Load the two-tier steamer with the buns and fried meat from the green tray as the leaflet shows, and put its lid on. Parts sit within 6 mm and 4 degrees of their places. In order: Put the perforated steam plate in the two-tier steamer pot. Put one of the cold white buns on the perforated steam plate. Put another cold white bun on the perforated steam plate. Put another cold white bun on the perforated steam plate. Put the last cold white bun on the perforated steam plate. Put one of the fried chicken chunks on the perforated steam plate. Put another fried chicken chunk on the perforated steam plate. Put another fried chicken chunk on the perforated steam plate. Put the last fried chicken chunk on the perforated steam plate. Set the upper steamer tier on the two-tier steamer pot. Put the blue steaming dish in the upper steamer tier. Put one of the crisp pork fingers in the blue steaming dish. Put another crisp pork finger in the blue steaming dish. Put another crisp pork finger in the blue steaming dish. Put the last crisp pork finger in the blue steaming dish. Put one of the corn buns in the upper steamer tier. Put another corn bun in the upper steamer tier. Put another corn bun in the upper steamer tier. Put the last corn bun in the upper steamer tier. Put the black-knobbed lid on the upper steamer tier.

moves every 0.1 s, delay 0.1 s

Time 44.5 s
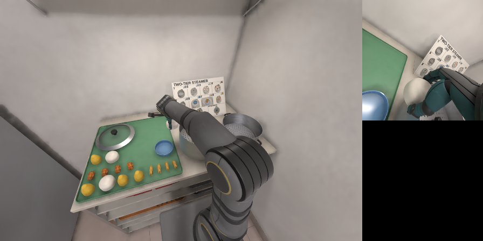C540 R489609373500600500520500598055t513506604i518574605m504573605e522551278

R558497521500517500500
R548516518500514499500
R534534515500510499500
R517543510
R505541505
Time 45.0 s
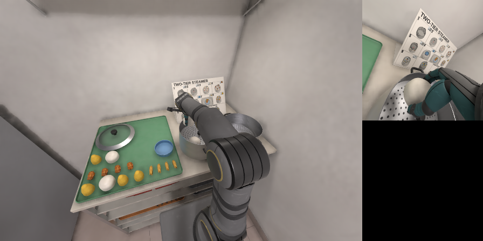C540 R511617381500600499541500591055t513507604i518574605m504573605e522552283

R499531502501501500500
R498522501
R499511501
Rt501506500i499495500m499497500
R500500500
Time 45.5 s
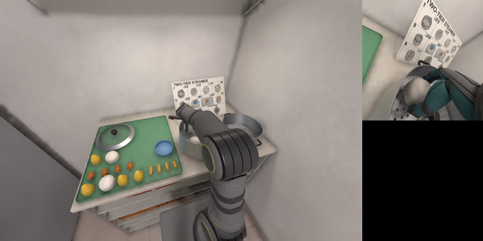C540 R510626381500600500542500591054t513507604i518574605m504573605e521553285

hold
hold
hold
R500506501
R500513501
R500517500
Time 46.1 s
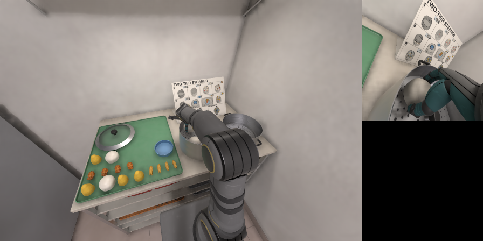C540 R510628382500600500542500591053t513507604i517573605m503572605e521553286

R500515500t500505500i500498500m500499500
R500509500t500502500i500499500
Rt500499500i500501500m500501500
Rt500498500i500501500
Rt500498500i500502500m500502500
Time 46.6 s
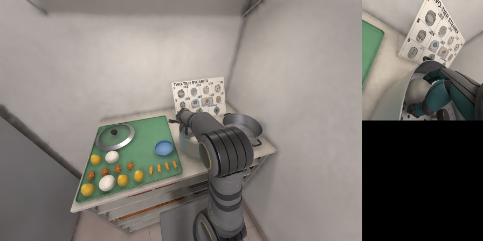C540 R510632381500600500542500591056t513505604i517574605m503573605e520553287

Rt500497500i500503500m500503500
Rt500494500i500506500m500506500
Rt500493500i500507500m500507500
Ri500505500
Ri500502500
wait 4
R500500500
hold
hold
R500491500
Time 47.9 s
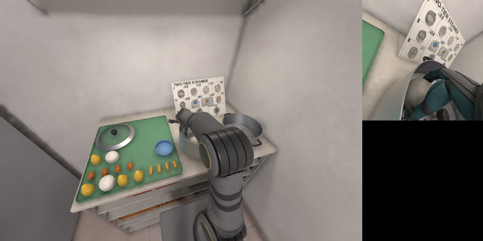C540 R510632381500600500542500591072t513497604i517582605m503581605e520553287

R500481500
R501466500
R499457500500499500500t499498500i500502500m500503500
R487456496500495500500t499497500i500503500
R471463491499490500500
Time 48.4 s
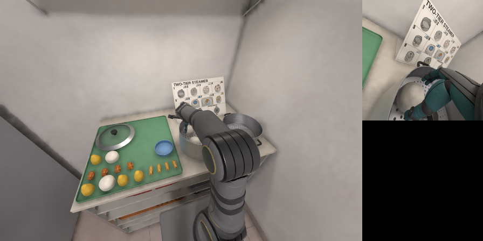C540 R510622381500600501542499591073t513497604i517582605m503582605e522552284

R455478485499485500500t500499500
R446490483500483500500
R442500481500481500500
R441504481500480500500
R441507480499480500500
